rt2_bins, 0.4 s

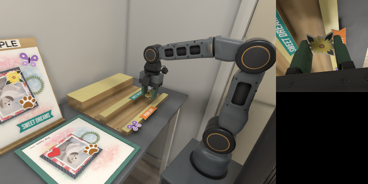R 383 52 78, 0 0 -100, -99 -14 0, 41. Base. Camera 6 596 416, 57 -69 -45, -74 -66 8

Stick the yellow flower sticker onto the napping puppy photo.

0 136 202 127 128 128 125 155 128 128 128
